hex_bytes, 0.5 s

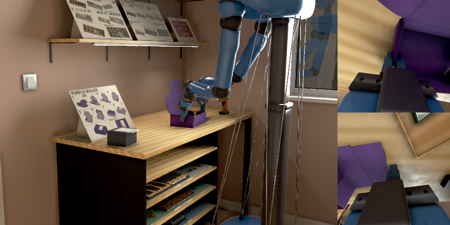R 252 461 2786, 0 100 0, 41 0 91, 0. L 93 443 2416, -21 97 12, 41 -2 91, 14. Base. Camera 493, 0 16 99, 100 -1 0

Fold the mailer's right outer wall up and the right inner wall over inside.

8437D98A5800800800FF1800800800800800800EB4800800800
